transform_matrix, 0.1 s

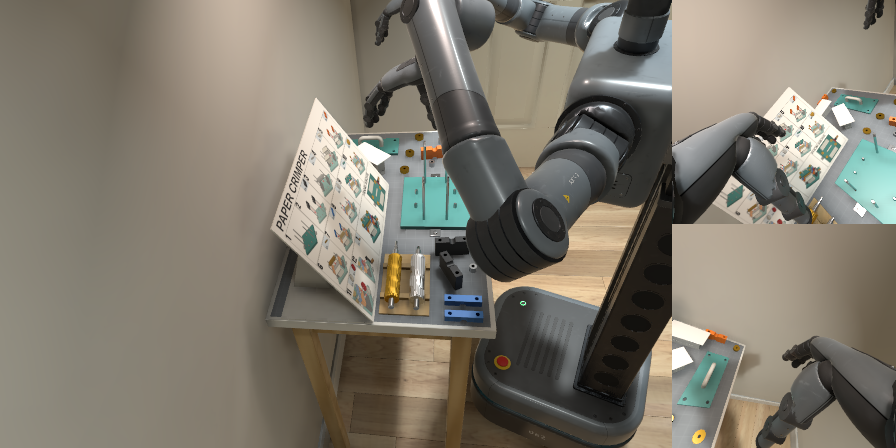R 576 -188 1064, 0 0 -100, 100 0 0, 96, tips 17 -13 122, 29 106 124, 6 107 125, -18 107 121. L 384 211 1114, 0 0 -100, -100 0 0, 96, tips 17 13 122, 29 -106 123, 6 -107 125, -18 -107 121. Base. Camera 57 921 1609, 44 -58 -69, -86 -49 -14
right matrix: -0.001 1.000 0.000 0.576 1.000 0.001 -0.001 -0.188 -0.001 0.000 -1.000 1.064; gripper: 0.096; thumb: 0.017 -0.013 0.122; index: 0.029 0.106 0.124; middle: 0.006 0.107 0.125; ring: -0.018 0.107 0.121
left matrix: 0.000 -1.000 0.000 0.384 -1.000 0.000 0.000 0.211 0.000 0.000 -1.000 1.114; gripper: 0.096; thumb: 0.017 0.013 0.122; index: 0.029 -0.106 0.123; middle: 0.006 -0.107 0.125; ring: -0.018 -0.107 0.121
base: 0.000 0.000 0.000

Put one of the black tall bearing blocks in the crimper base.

right middle: 0.006 0.105 0.125
